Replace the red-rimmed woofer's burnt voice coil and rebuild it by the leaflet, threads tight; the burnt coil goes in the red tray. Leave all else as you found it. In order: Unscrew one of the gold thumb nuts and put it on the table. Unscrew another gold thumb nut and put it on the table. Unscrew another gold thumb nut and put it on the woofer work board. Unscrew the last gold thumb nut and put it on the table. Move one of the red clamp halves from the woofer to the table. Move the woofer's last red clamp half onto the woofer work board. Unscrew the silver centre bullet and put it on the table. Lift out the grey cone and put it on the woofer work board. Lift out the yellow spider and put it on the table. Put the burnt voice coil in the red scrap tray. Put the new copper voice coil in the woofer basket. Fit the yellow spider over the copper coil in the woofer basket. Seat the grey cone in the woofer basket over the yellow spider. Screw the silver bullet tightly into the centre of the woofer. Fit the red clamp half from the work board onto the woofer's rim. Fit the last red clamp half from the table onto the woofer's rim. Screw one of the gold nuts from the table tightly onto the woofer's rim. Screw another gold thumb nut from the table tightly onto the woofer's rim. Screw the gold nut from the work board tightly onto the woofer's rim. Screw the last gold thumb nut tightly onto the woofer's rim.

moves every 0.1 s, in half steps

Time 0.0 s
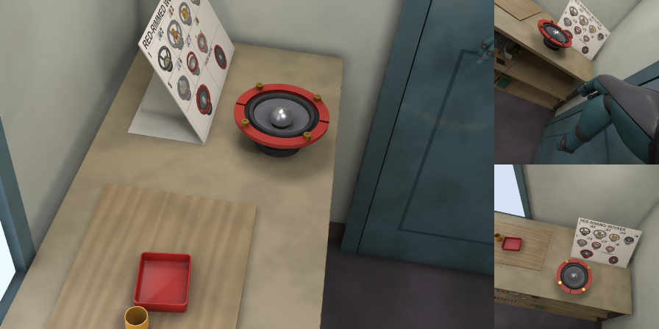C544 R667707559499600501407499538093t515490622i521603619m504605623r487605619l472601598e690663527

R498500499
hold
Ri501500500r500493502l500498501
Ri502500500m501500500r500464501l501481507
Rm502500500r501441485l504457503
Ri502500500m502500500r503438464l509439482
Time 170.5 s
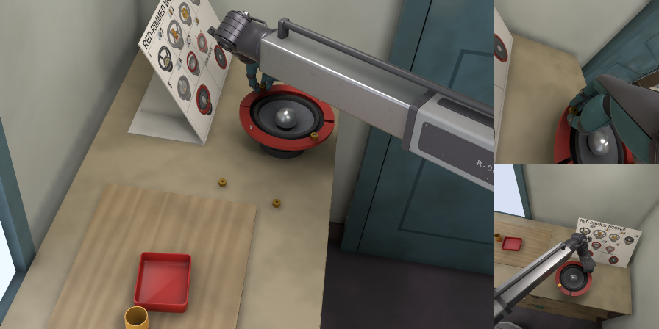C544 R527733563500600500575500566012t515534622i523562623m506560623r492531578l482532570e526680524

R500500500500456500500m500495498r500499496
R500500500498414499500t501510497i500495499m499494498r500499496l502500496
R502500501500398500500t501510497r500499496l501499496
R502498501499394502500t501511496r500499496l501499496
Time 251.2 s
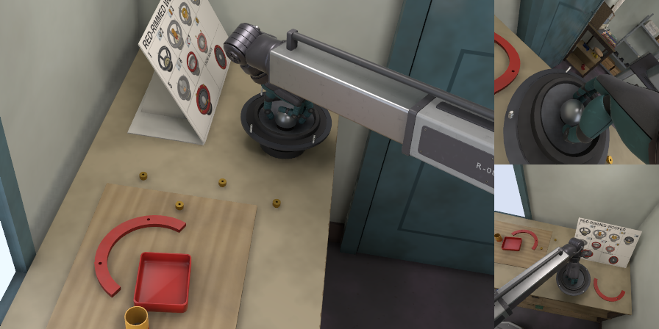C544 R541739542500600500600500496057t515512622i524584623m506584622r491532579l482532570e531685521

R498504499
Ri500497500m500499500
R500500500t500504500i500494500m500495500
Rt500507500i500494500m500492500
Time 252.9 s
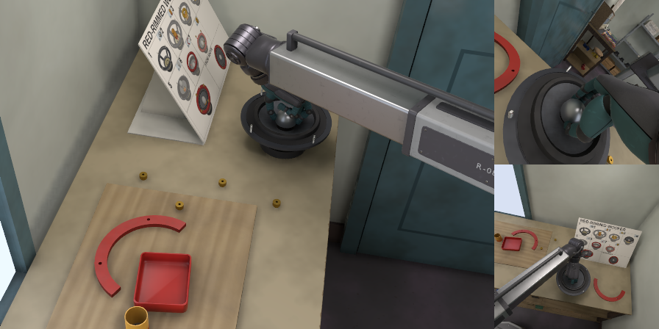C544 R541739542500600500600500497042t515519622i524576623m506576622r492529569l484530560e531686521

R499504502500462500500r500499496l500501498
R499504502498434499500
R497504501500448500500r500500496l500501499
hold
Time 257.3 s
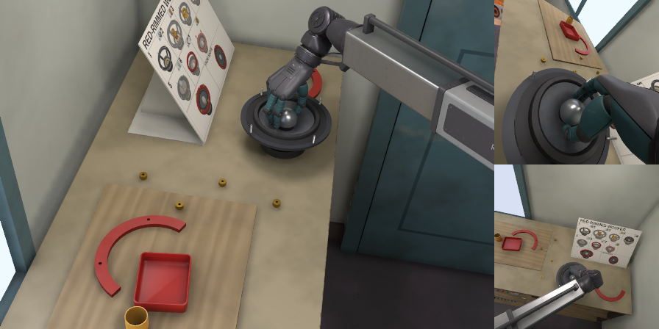C544 R541738542501600500415501447057t515512622i524583623m506584623r492530577l482532569e573685540

R501498498501612503500l500501502
R498500499502612501500
R498500499504612502500
R498500499504612500500l500500501
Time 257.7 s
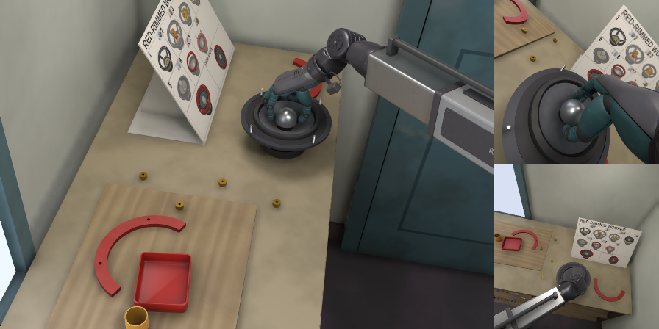C544 R542738542501600499404501529057t515512622i524583623m506584623r492531578l482533570e582684520

R501498498504610500500
R500498500504606500500
R497500501504602500500
R497500501504602500500
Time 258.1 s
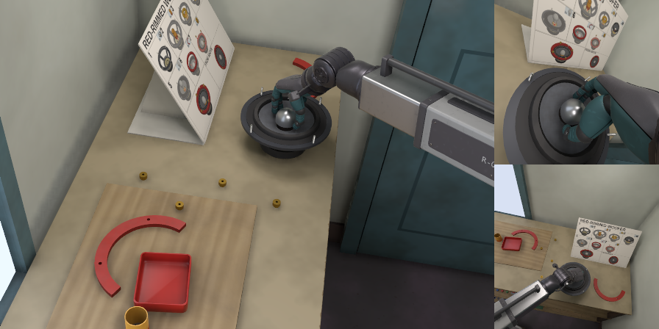C544 R542738542500600498445501583057t515512622i524583623m506584623r492531578l482532570e576684502

R497500501503604499500
R497498501504608497500
R499498502504612497500
R499500502504612497500
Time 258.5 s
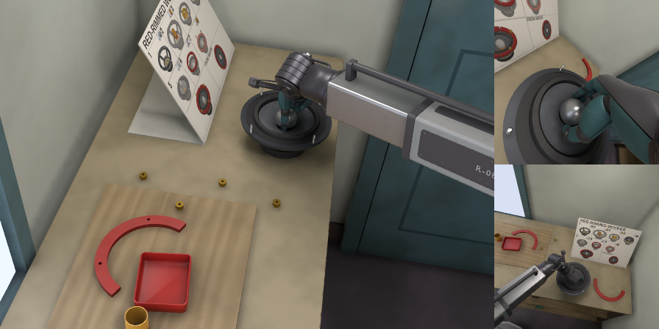C544 R542738542499600499531501595057t515512622i524583623m506584623r492531578l482532570e558684497

R497500501502610496500
R497500501502612496500
R497500501499612497500
R497502501499610497500
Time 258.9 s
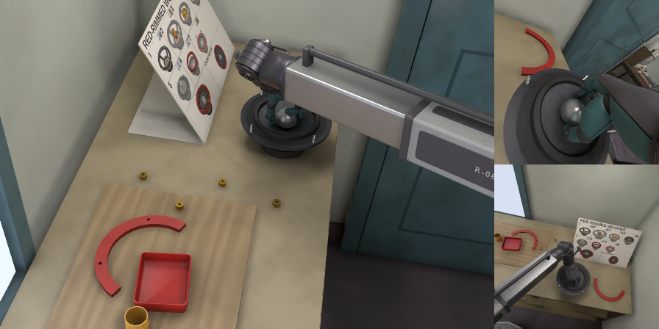C544 R541739542499600500591501541057t515512622i524583623m506584623r492531578l482532570e538685508

R499502502499608497500
R499500502499578497500
R499498502497534496500
hold
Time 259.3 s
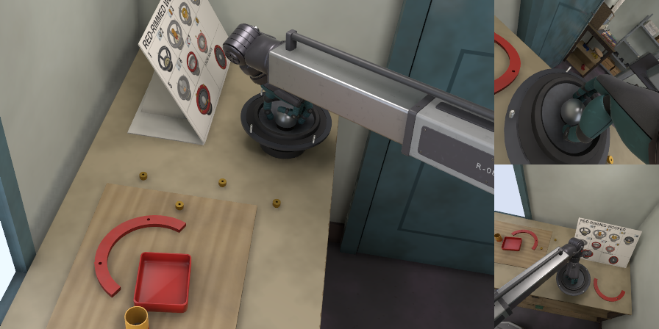C544 R541739542501600500600499496057t515512622i524583623m506584623r492531578l482532570e531686521

R500500500
Rt500501500i500498500m500499500
Rt500504500i500494500m500496500
Rt500507500i500493500m500492500
Rt500509500i500494500m500495500
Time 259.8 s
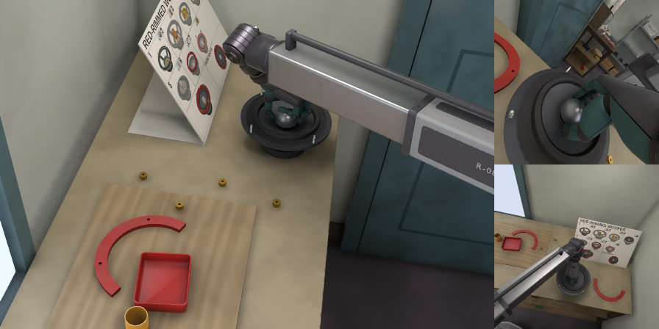C544 R541739542501600500600499496047t515516622i524578623m506579623r492531578l482532570e531686522

Ri500495500m500495500
Rt501502499i499497500m500497499l501500500
Rt502514496i499491499m500490497r500499496l501499497
Rt503525493i498486498m500485496l502499496
Rt502527492i498485498m500485496r500499496
R500500500499468502500t502528491i498483497m500483495r500499496l502500496
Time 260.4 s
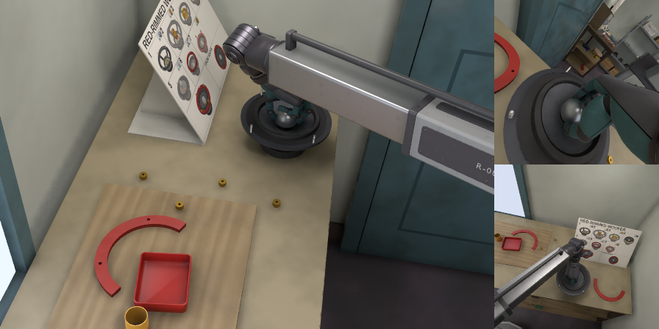C544 R541739542501600500600499496042t515518622i524576623m506577623r492530575l483531567e531686522

R500500500499422502500t502528491r500499496l501499496
R500500500500396500500r500499496
R500498500500388500500r500499496l501499496
R500498500500388500500t503529491r500499496l501500496
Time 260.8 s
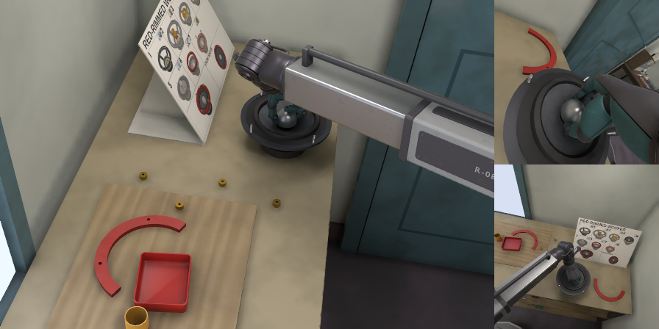C544 R541739542500600499579500561042t515518622i524575623m507576622r492529571l483530562e540685506

R500498500500390500500
R501498498501390503500m499484496r500499496l500500498
R501498498501390503500r500499496l500500498
R500498500499390502500
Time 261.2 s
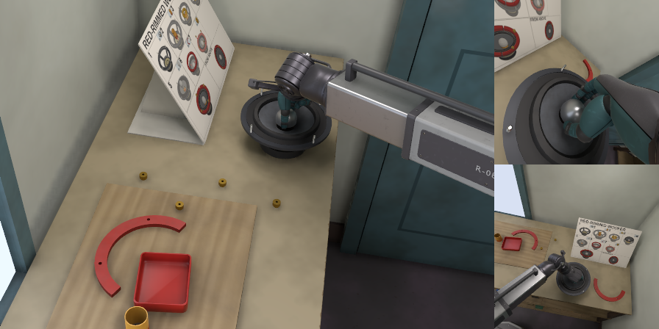C544 R541739542500600499518501598042t516518622i524575623m506576623r492528568l483530559e560684497

R500500500499390502500
R501500498499392502500
R501498498499394502500t501529491r500501498l500501500
R501500498499396502500
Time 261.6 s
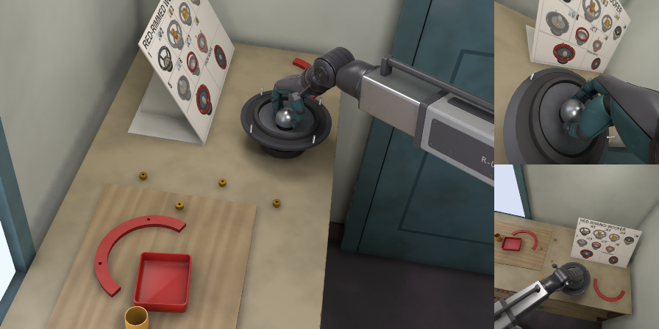C544 R541738542501600500434501575042t516518622i523575623m506576623r492528566l483530557e577684504

R500500500496392503500
R500498500496390503500
R500498500497390501500t501528492i499485498r499501498
R500500500497388501500
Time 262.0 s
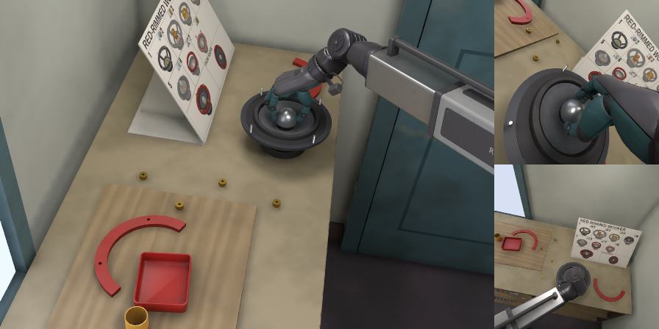C544 R541738542501600501400501504042t515518622i523575623m506576623r492529564l483531557e582684522

R499500502496388500500t501527492m500485496l501500500
R499500502496388500500t501526492i499487498m500487496
R499500502496388498500t501524493i499488498
R499500502498390499500t501522494i499489498m500488497
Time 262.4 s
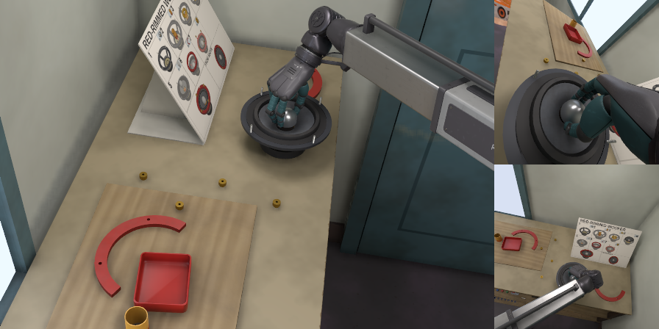C544 R542738542500600501431500428042t514518622i524574623m506575623r492529564l483531556e571685542

R499500502498390499500m500489497
R499500502497414496500t500511498i499495500m500494499r500500499
R496500503497458496500t500500501i500500501m500499500r500500501l500500501
Rt500499500i500501500m500501500r499500500l500500501
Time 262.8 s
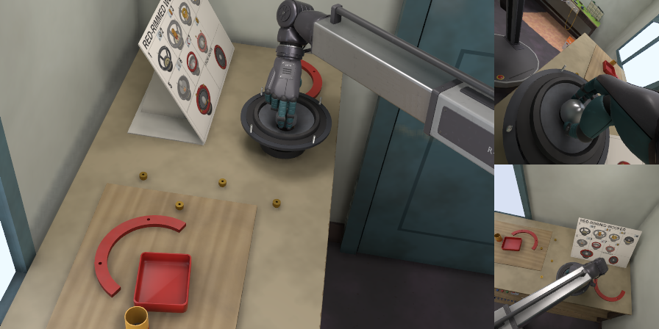C544 R542738542500600500483500401044t515517622i524576623m506576623r492529564l483531556e556685549

Rr500500499l501500500
Rt499499499i500500499m500501499r500500499l500500499
Ri500501500m500501500
R500500500t499495500i500504500m500504500r500500501l500500501
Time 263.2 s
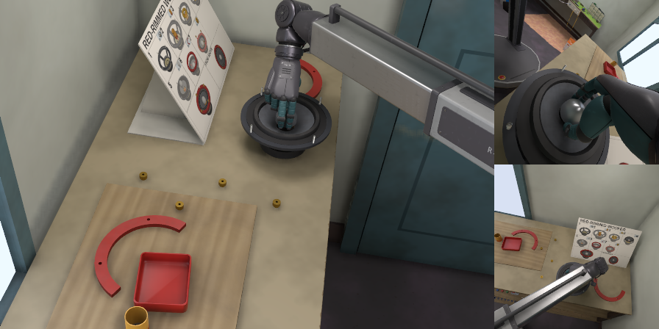C544 R541738542500600500483500401047t515515622i525577623m506578623r492529564l482531556e556685549

Rt500495500i499507500m500506500r500501507l500499505
Rt500497500i499505500m500505500r500501506l500500509
Rm500502500l500501510
R498500499500524500500r499501504l500501505
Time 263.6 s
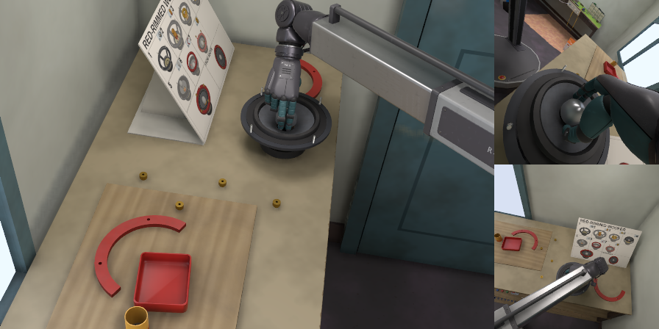C544 R541738542500600500483500401057t515511622i524583623m506583623r492530570l482531563e556685549

R498500499502568501500
R500498500502600501500r499501503l500501502
R503498499500610500500r500501503l500501502
R501498498502612501500r500501503l500501502
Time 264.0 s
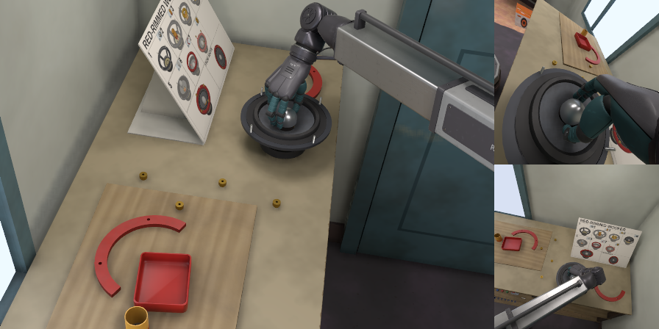C544 R541738542501600500428501431056t514512622i524583623m506583623r491531574l482532566e571685542

R500500500502612501500l500501502
R499500497501610503500r500500503l501500504
R499500497504612502500r500500502
R498500499504612500500l500500501
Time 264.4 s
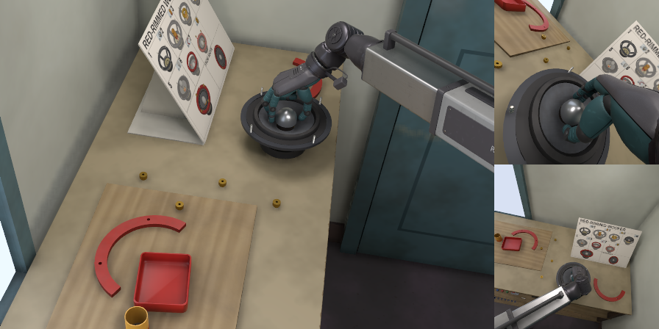C544 R541738542501600499400501508056t514512622i524583623m506583623r491531578l482532570e582684522

R500498500504612500500l500500501
R500498500504608502500
R498498499504604502500
R497500501503602499500
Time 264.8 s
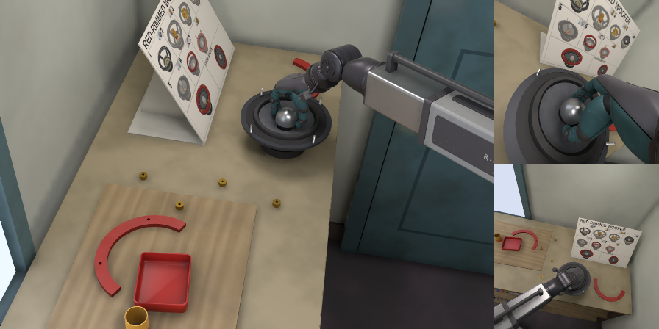C544 R542738542500600498437501577056t515512622i524583623m506583623r491531578l482532570e577684504

R497500501504604497500
R497500501504606497500
R497498501504610497500
R497498501504610497500
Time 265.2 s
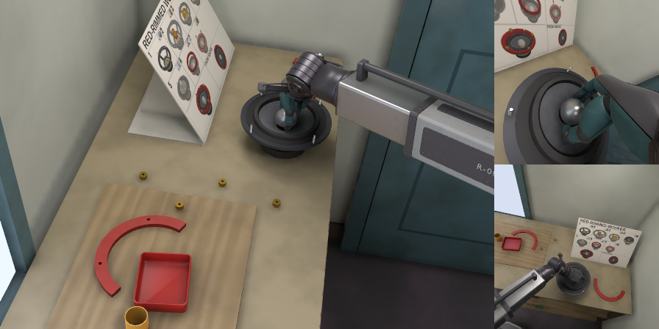C544 R542738542499600498511502599056t515512622i524583623m506583623r491531578l482532570e560684497

R497500501504610497500
R499502502502612496500
R499502502502614496500
R497500501499612497500
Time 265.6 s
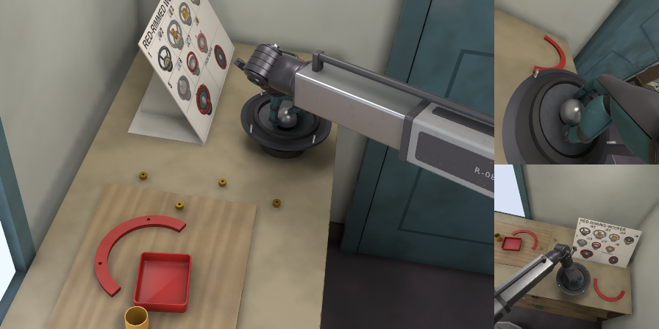C544 R542739542499600501581501559056t515512622i524583623m506583623r491531578l482532570e540685505

R498500499499610497500
R500500500499596497500
R499500502499556497500
R499500502496518498500
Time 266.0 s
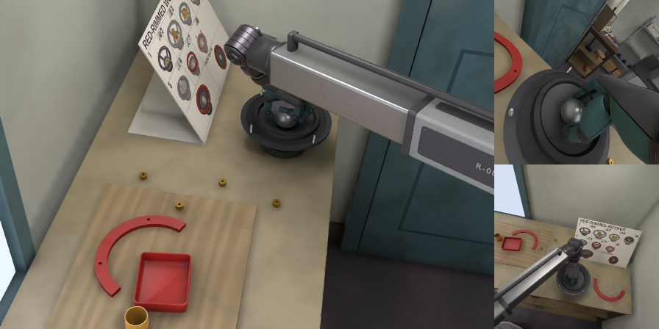C544 R541739542500600501600500498056t515512622i524583623m506583623r491531578l482532570e531685521

hold
hold
R500500500500500500500t500501500i500498500m500498500
Rt500505500i500494500m500494500
Rt500508500i500491500m500495500
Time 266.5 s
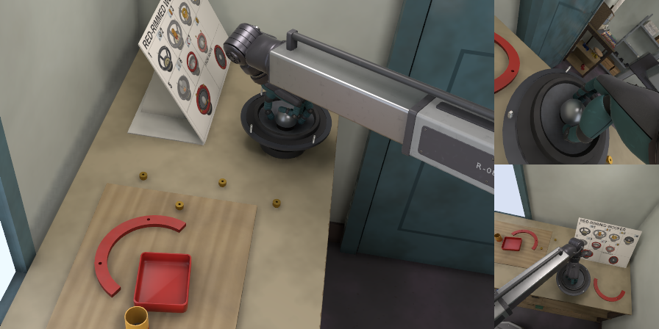C544 R542739542500600500600500496055t515512622i524582623m506582623r491531578l482532570e531685521

Rt500509500i500496500m500495500
Ri500496500m500495500
Rt501499500i500498500m500499500
Rt501510498i499491499m500493498r500499497l501500498
Rt502522494i499486498m500488496r500499496l501499496
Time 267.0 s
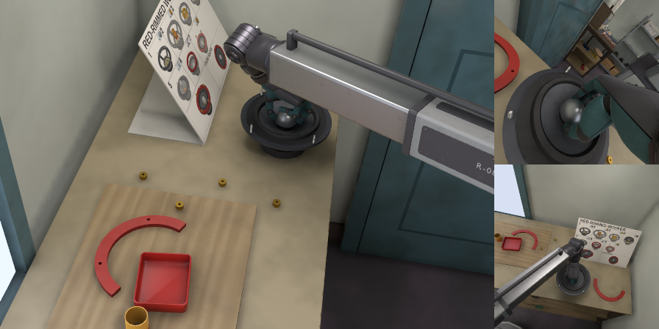C544 R542739542500600500600500496044t515517622i524576623m506576623r492531577l482532569e531685521

R497500501500486500500t503528492i498483498m500486496l502499496
R499500502500446500500r500499496l502499496
R500500500500408500500t503529491i498481497m500484496r500499496l502500496
R500498500500392500500r500499496l501499496
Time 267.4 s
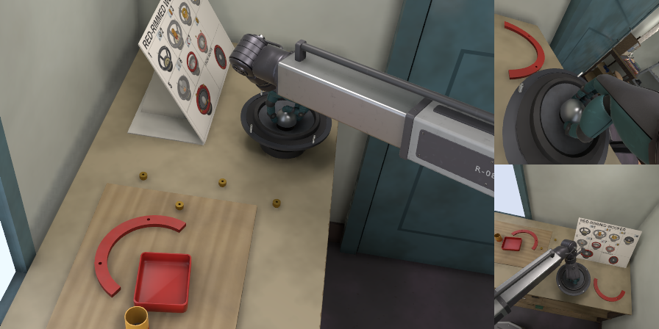C544 R542739542500600500590500543042t515518622i523576623m506575623r492530573l484531564e535685512

R500498500500390500500r500499496l501499496
R500500500500390500500t503527492i499483497m499486496r500499496l500499496
R498498499500390500500t502525493i499485497m499487496r500499496
R498498499499390502500t502522494i499486498m500489497r500499496
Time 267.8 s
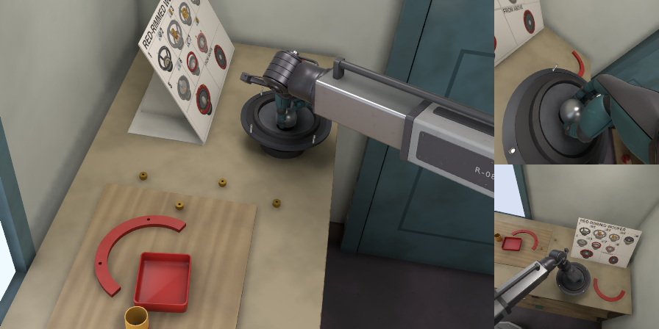C544 R542738542501600499539500592042t515518622i524575623m506575623r492529569l484530560e552685498

R500500500499388502500t501520495i499487498m500490497r500499496l500501498
R498498499499388502500t502523494i498486498m500489497r500500496
R499498497498390504500
R501500498498396504500t502524493i498484497m500487496r500500497
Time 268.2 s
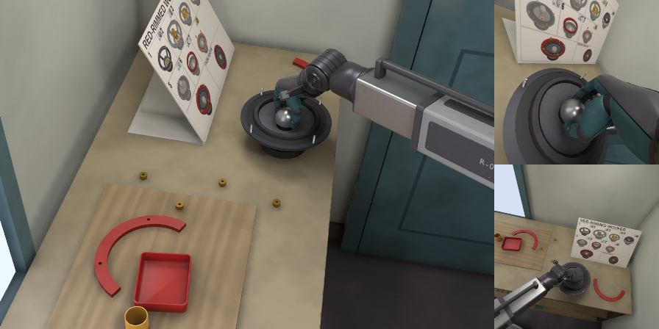C544 R542738542501600500449501586042t515518622i523576623m506576623r492528566l483531557e572684499

R500498500498398504500t502525492i499483497m500486496r500500497
R498498499497394501500t502526492
R499498497497390501500t503528491i499482497m500485496
R499498497496390503500t503529491i498482497l501500500
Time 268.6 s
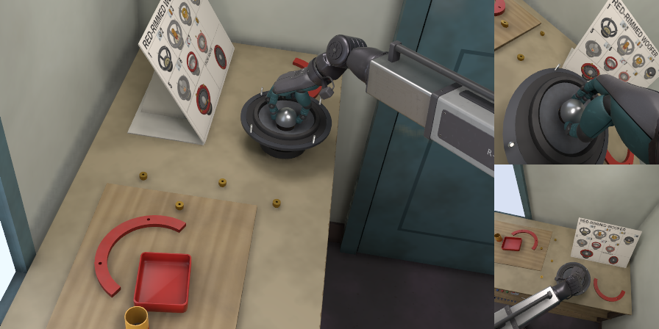C544 R542738542502600501406501534042t514518622i524576623m506575623r492528564l483531557e582684514

R500498500495388502500
R500498500496388500500
R500500500496388500500t504527492i498483497
R500500500496388500500t503526492i499484497m500487496
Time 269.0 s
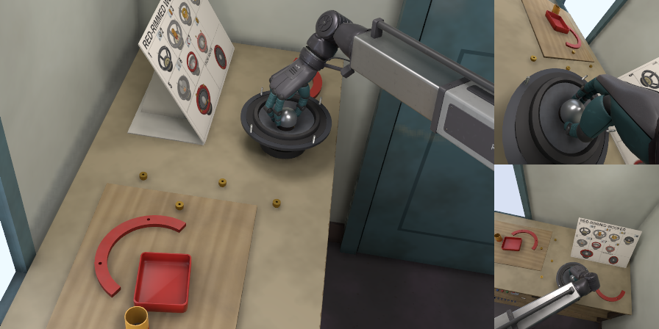C544 R541738542500600501418500443042t514518622i524575623m506575623r492528564l483531556e577684536

R500500500496390498500t503524493i499485498
R500500500497390496500m500488497
R500500500497398496500t502518496i499489499m500491498
R499500502496436498500t501506499i499496499m500497499r500500499
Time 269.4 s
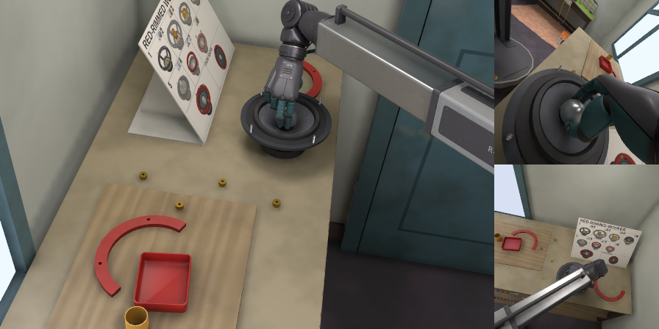C544 R541738542499600501479500402043t515517622i524575623m506575623r492528564l483531556e559685548

R499500502496476498500t500501500i500501500m500501500r500500501
Rt500499500r499500500
Ri500501500m500501500r500500499
Rt500499500m500501500r500500499
Rt500497500i500502500m500503500
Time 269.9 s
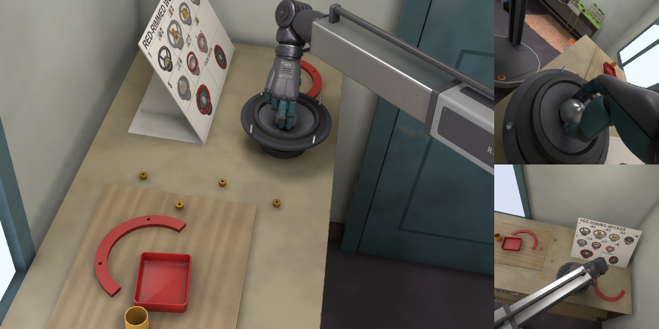C544 R541738542500600499484499401047t514515622i524578623m506577623r492528565l483531556e556685549

Rt500494500i500506500m500507500r500500503l500500503
Rt500496500m500506500r500500505l499500508
Rm500503500r499502508l499500507
R500500500500508500500t500501500i500501500r499501506l499501509
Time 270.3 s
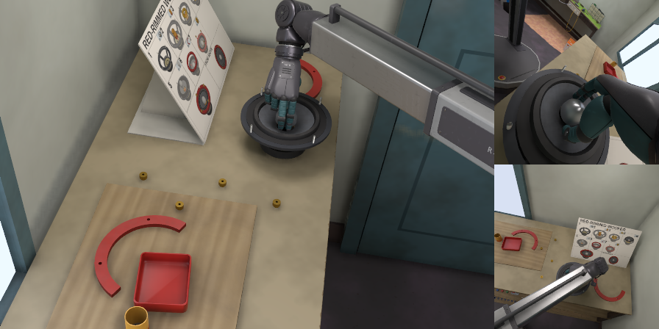C544 R541738542500600499484499401057t514511622i524583623m506583623r492528570l482530562e556685549

R500500500502546501500
R498498499503588499500r500501503l500501506
R501498498500608500500r500501503
R501498498502610501500
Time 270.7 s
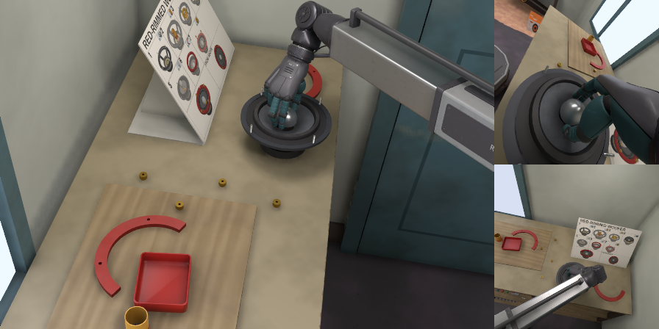C544 R541738542501600500435501424056t514512622i524583623m506583623r492530576l482531569e569685544

R500498500502610501500r500501502l500501502
R498500499501610503500
R498500499502612501500
R501500498502612501500
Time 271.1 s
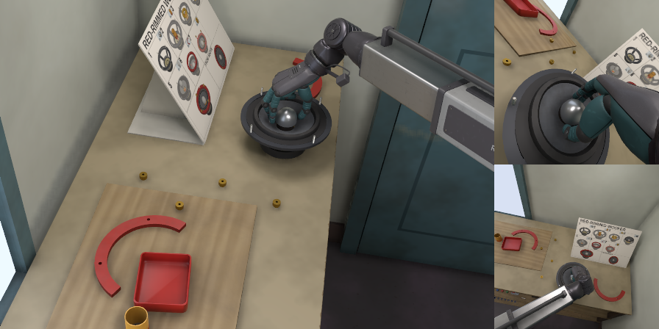C544 R541738542501600499401501486056t514512622i524583623m506583623r492531578l482532570e581684526

R501500498504612500500
R498498499504608500500
R498498499504608500500
R498498499504604500500
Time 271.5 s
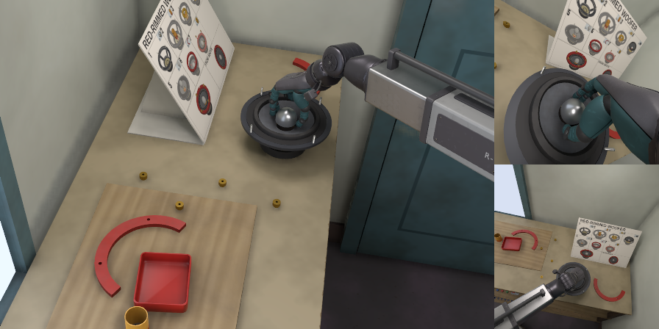C544 R542738542501600498423502564056t514512622i524583623m506583623r492531578l482532570e579684505

R497500501504604500500
R497500501504610497500
R497500501504612497500
R498498504504612497500
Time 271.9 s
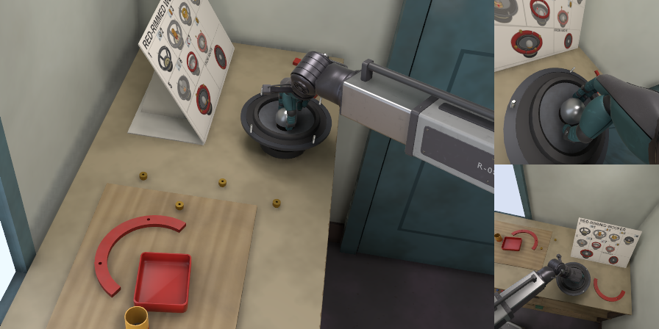C544 R542738541499600498502502600056t514512622i524583623m506583623r492531578l482532570e563684497

R498498504504612497500
R497500501502612496500
R497502501502610496500
R497500501502610496500
